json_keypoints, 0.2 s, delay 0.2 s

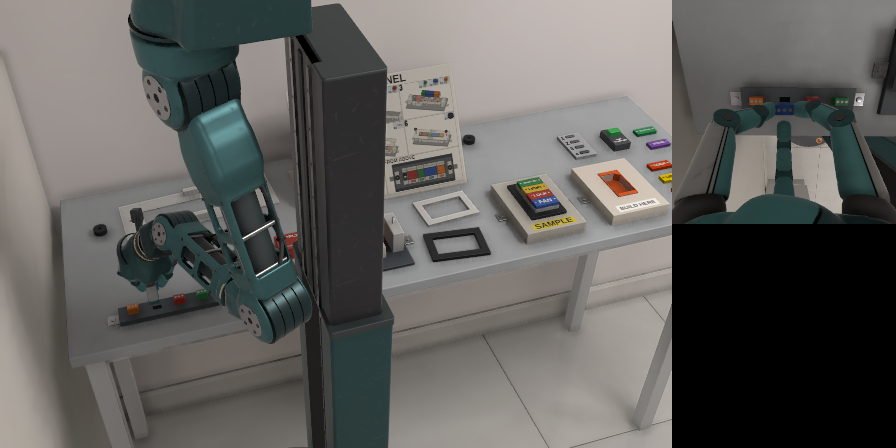R 192 -215 78, 0 -30 -95, -86 49 -15, 19, tips 0 -19 153, 18 10 152, -12 7 150. Base. Camera 169 964 1159, -22 -74 -64, -95 30 -2
{"arm": {"points": [192.3, -178.9, 192.4, 209.1, -224.5, 81.0, 175.8, -205.7, 75.0], "thumb": [0.0, -18.8, 152.8], "index": [17.7, 10.2, 152.4], "middle": [-11.8, 6.8, 150.2]}, "base": [0.0, 0.0, 0.000]}

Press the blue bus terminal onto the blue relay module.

{"arm": {"points": [164.4, -176.9, 211.2, 174.6, -230.6, 103.7, 153.9, -219.4, 98.8], "thumb": [0.0, -13.7, 151.0], "index": [11.3, 6.6, 149.8], "middle": [-11.0, 6.2, 150.0]}, "base": [-0.2, 0.0, 0.000]}
